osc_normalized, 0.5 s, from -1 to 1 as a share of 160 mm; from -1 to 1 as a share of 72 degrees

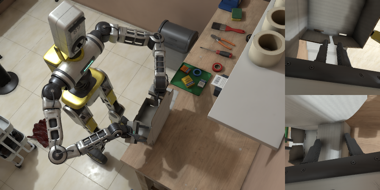R 482 -91 82, 47 51 -72, 34 -86 -38, 59. L 441 122 74, -9 -1 -100, -99 -6 9, 22. Base. Camera 901 -566 1560, -33 39 -86, 85 52 -9

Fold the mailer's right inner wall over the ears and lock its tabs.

[-0.031, -0.006, -0.112, -0.130, -0.007, -0.087, 0.39, 0.000, 0.000, 0.000, 0.000, 0.000, 0.000, 0.56, 0.000, 0.000, 0.000]
